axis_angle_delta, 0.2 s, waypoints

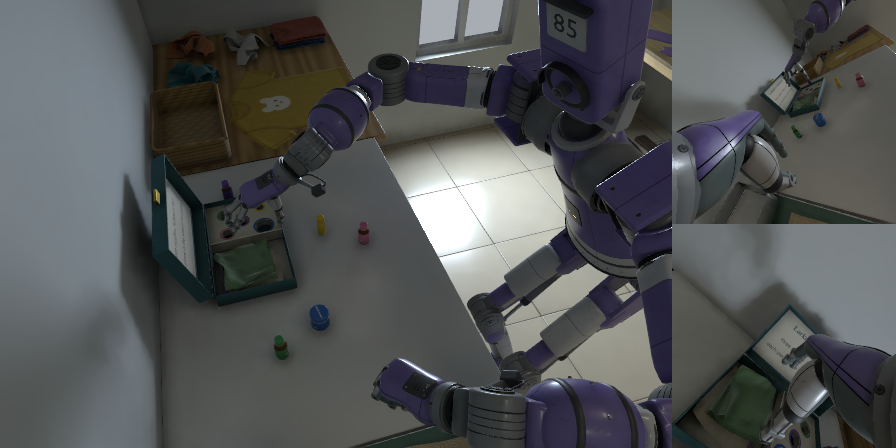R 708 -192 165, 20 -12 -97, 98 5 19, 94, tips 15 -9 124, 24 99 126, 7 101 125, -10 40 66. L 555 290 188, 15 -21 -97, -55 79 -26, 13, tips 15 -27 124, 15 -67 126, 6 -44 74, -10 -40 66. Base. Camera 710 624 971, -15 -68 -72, -96 27 -5

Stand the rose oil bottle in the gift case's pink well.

right position: -4.4 -0.2 0.2; rotation: 0.12 0.33 0.94 7.5; gripper: 7.2; thumb: 0.0 1.4 0.0; index: 0.0 -0.7 -0.1; middle: 0.0 -1.2 0.0; ring: 0.0 0.0 0.0
left position: -0.1 -0.1 0.1; rotation: 0.77 -0.64 0.06 0.1; gripper: 1.4; thumb: 0.0 0.0 -0.1; index: 0.0 -0.1 0.0; middle: 0.0 0.0 -0.1; ring: 0.0 0.1 0.0
base: 0.0 0.0 0.0
